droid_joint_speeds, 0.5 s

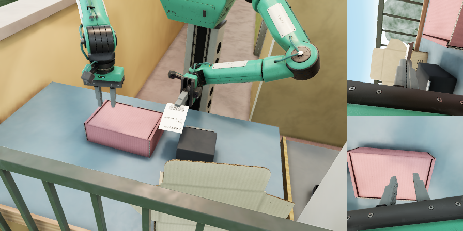R joints 99 3 -120 57 114 -71 23, 726 -6 953, 1 -1 -100, 42 -91 1, 30. L joints 62 42 -111 119 -36 -91 21, 577 175 919, 100 6 -5, -5 0 -100, 0. Torso joints 668. Base. Camera 1261 472 1461, -71 -32 -62, -45 89 6

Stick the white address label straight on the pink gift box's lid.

[0.00, 0.00, 0.00, 0.00, 0.00, 0.00, 0.00, 0.73, -0.02, -0.50, 0.11, -0.31, 0.16, -0.04, -0.12, 1.00, 0.001, 0.000, 0.000, 0.000]
